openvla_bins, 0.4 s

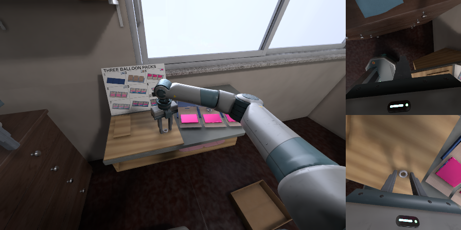R -42 83 719, 0 76 65, 88 -31 37, 46. L -527 100 413, 0 76 65, -16 -65 75, 0. Base. Head -9 40. Camera 558, 0 -76 -65

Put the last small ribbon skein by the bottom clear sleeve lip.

128 128 128 128 128 128 91 128 128 128 128 128 128 0 128 128 128 128 128
